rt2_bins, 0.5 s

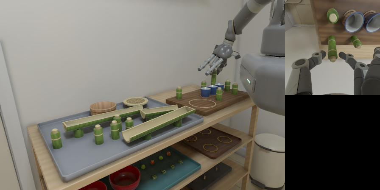R 216 -770 134, 32 -15 -93, 56 82 6, 40, tips 0 -33 176, 30 124 158, 0 31 178, -30 122 159. Base. Camera 240 514 355, 33 -90 -29, -94 -33 -4

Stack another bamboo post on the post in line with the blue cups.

0 137 147 180 128 129 133 181 128 126 128 128 128 128 128 129 128 128 128 128 128 128 128
